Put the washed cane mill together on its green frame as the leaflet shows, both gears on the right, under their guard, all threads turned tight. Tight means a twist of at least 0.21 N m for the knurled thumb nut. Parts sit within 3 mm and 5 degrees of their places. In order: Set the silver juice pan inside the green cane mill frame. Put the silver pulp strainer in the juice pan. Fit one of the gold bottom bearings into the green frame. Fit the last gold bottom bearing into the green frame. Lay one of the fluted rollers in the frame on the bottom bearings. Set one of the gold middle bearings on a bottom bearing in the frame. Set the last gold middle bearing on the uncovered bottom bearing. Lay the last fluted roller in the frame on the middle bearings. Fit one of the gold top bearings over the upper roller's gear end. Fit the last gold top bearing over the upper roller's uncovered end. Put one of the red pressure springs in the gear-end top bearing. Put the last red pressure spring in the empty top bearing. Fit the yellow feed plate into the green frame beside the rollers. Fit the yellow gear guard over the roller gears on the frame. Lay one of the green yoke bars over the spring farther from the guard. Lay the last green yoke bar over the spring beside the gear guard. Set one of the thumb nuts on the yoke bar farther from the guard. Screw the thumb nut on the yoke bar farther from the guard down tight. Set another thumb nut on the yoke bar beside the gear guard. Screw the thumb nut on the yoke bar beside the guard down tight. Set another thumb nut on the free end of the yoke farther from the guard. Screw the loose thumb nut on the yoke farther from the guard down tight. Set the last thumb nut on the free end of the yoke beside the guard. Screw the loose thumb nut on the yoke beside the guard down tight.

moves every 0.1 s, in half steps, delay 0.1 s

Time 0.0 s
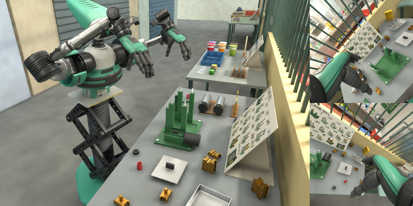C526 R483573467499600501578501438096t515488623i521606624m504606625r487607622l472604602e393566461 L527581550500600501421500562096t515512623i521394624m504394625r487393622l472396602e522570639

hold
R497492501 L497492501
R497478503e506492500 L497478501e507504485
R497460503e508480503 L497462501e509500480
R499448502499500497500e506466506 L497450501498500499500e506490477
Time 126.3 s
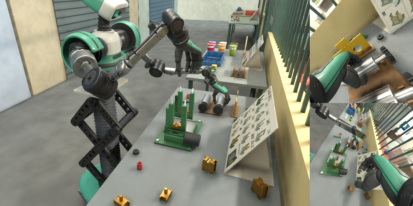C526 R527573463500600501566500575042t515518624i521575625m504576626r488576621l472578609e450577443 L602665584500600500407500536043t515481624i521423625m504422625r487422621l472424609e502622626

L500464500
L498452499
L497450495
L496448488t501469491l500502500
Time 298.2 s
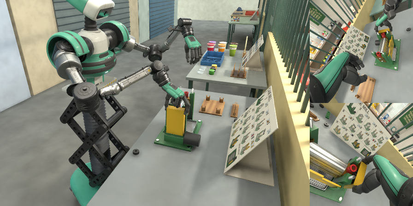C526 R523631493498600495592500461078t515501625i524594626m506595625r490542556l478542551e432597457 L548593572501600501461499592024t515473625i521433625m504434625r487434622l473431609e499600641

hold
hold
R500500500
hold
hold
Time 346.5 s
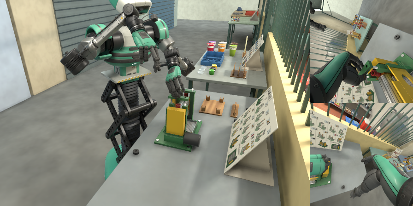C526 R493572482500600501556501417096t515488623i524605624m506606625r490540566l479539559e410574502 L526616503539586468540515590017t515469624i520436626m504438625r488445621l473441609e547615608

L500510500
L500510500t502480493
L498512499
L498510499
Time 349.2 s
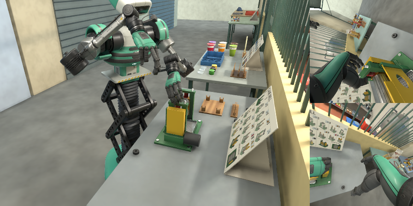C526 R492575481500600501560501420087t515498625i524599626m506601625r490540566l479539559e407576503 L526620503539586468539516591040t515481624i521426626m504426625r487425622l473423610e547616609

R477590486500448500500t500511500i500490500m500488500 L522438516509504511500
R475604485501442498500t500512500i500489500m500488500 L547446537512506515500
R477608486501440498500t500506500i500489500m500488500 L568460556515508518500
R477608486500438500500t500504500i500490500m500494500 L578468568517508518500
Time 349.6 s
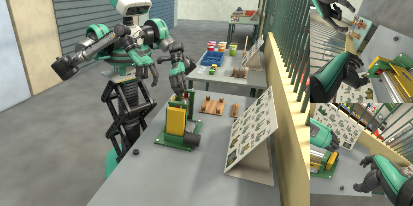C526 R488595479500600501586500448058t515512624i524585626m506585625r490540566l479539559e391584508 L532609508531591473541513590040t515481624i521426626m504426625r487425622l473423610e553611611

R478608484500438500500t500503500i500496500m500495500 L582472572516506516500
R478610484501440498500i500497500m500497500 L580478571515506513500
R476610484501440498500t500501500i500498500m500498500 L577480572515506513500
R475610485501438498500t501508499i499494499m500495499r500500498l500501499 L579480573515506513500
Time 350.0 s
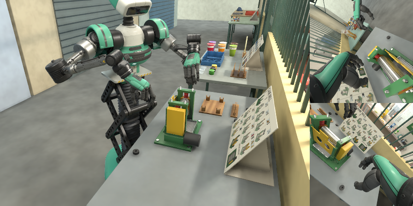C526 R483618475500600501600500491048t515515624i524578626m506578625r490540566l479539559e386589512 L548603524519596481545508589040t515481624i521426626m504426625r487425622l473423610e560608620

R477608486500438500500t500502500i500498500m500499500r499500500l500500501 L581480573515506513500
R477608486500438500500t500499500i500501500r500500501l500500501e535532497 L581480573517506512500
R477608486500438500500t500497500r500500501 L580480571517504512500
R478604484498442499500t500498500 L575480567515504511500
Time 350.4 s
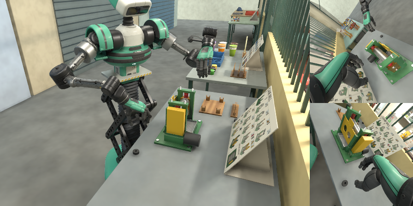C526 R478639473500600501595500530043t515518624i524575626m506577625r490540566l479539560e391595512 L562599538511599489548504588040t515481624i521426626m504426625r487425622l473423610e565605627

R481596487498446499500 L568480563513506511500e523468527
R484572491500458500500 L552482547512504508500e523464525
R489548494499472502500 L534488530508502507500e516472516
R495524496497484501500 L518494516
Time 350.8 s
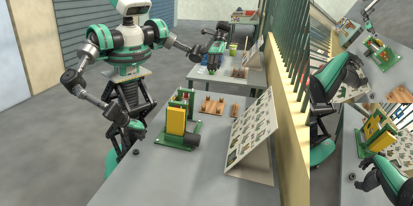C526 R474659470500600502577499564045t515516624i524577626m506577625r490540566l479539560e402601511 L576595551503600498551500586040t515481624i521426626m504426625r487425622l473423610e569598633

R497508497 L506496506
R498502499
R500500500500500500500
R500500500 L499500502
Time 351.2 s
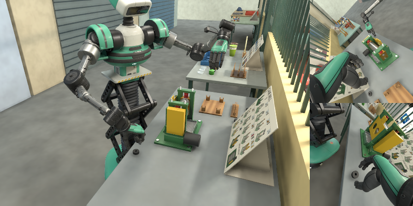C526 R473662469500600501572500569046t515516624i524577626m506577625r490540566l479539560e405602511 L578594553501600500551500586040t515481624i521426626m504426625r487425622l473423610e570597634

hold
hold
hold
R505514504
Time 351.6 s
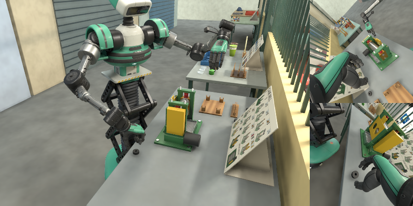C526 R473662469500600501572500569046t515516624i524577626m506577625r490540566l479539560e405602511 L578594554501600500551500586040t515481624i521426626m504426625r487425622l473423610e570597634

R508528507
R510536508
R507536504
R503534503
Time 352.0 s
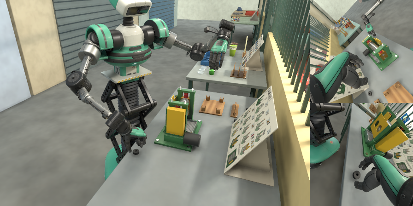C526 R475669470500600501572500569046t515516624i524577626m506577625r490540566l479539560e408605512 L578594554501600500551500586040t515481624i521426626m504426625r487425622l473423610e570597634

R500528500
R500516500
hold
hold
